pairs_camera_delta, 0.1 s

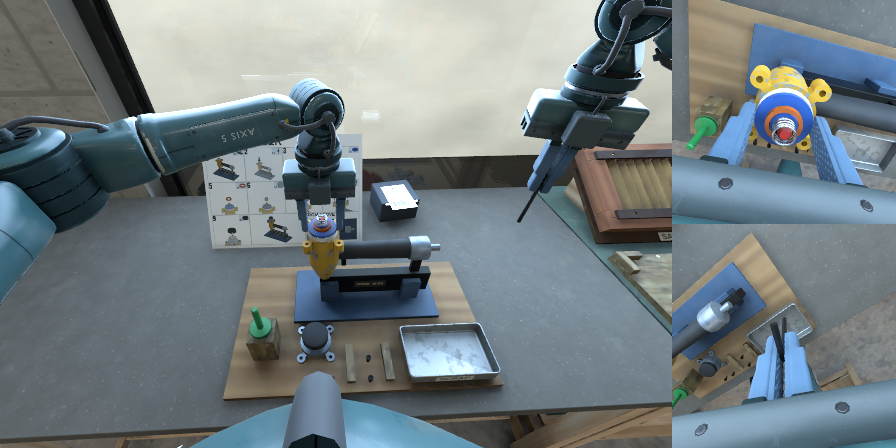R 304 -62 424, -1 74 67, 94 23 -25, 4. L -25 -2 523, 1 74 68, 100 -4 3, 52. Base. Head -3 42. Camera 593, 0 -74 -67

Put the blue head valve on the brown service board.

R: position x=+0 y=+0 z=+0 grip=-4 | L: position x=+1 y=-4 z=-4 grip=-4 | base forward=+0 left=+0 turn_left=+0.0
